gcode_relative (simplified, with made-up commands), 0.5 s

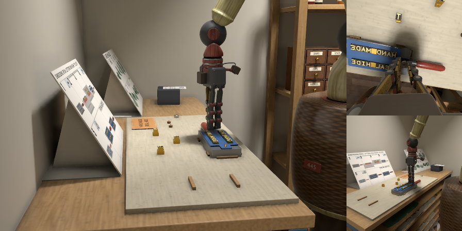R 399 -241 906, 0 0 -100, -17 -99 0, 17. Base. Camera 1088 714 1197, -48 -85 -22, -87 50 -1

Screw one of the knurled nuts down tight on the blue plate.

G91 G1 X0.9 Y1.2 Z-0.1 A0.0 B0.0 C-59.8 S7.7
